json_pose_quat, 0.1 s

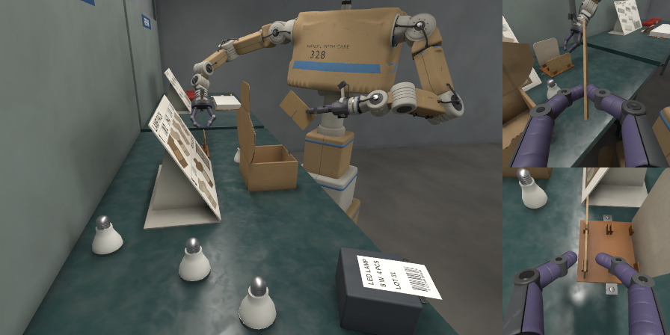R 389 -445 103, 52 52 -68, 71 -70 0, 22, tips 0 -19 146, 0 19 146. L 296 6 212, 0 -97 -23, -100 1 -1, 0, tips 0 6 145, 0 -7 146. Base. Camera 1290 410 422, -77 -51 -39, -56 83 2
{"right": {"position": [0.389, -0.445, 0.103], "rotation": [0.155, -0.845, -0.353, -0.371], "gripper": 0.022, "thumb": [0.000, -0.019, 0.146], "index": [0.000, 0.019, 0.146]}, "left": {"position": [0.296, 0.006, 0.212], "rotation": [0.438, 0.549, -0.558, 0.442], "gripper": 0.000, "thumb": [0.000, 0.006, 0.145], "index": [0.000, -0.007, 0.146]}, "base": [0.000, 0.000, 0.000]}

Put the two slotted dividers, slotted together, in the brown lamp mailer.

{"right": {"position": [0.402, -0.430, 0.085], "rotation": [0.154, -0.846, -0.353, -0.370], "thumb": [0.000, -0.020, 0.146]}, "left": {"position": [0.297, 0.006, 0.212], "thumb": [0.000, -0.022, 0.127], "index": [0.000, 0.034, 0.113]}}
